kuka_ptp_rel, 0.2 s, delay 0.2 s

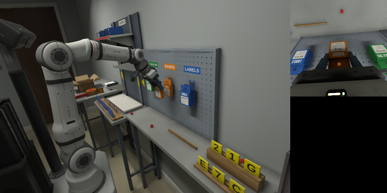R joints -23 -1 106 -11 46 21, 540 172 265, 50 6 -86, -14 99 0, 63. Torso joints 330. Base. Camera 170 -624 543, 32 88 -35, 92 -38 -13

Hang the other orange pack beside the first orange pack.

PTP_REL {A1 0.29, A2 0.60, A3 -0.61, A4 0.42, A5 0.16, A6 -0.18}
GRIP(60.9)
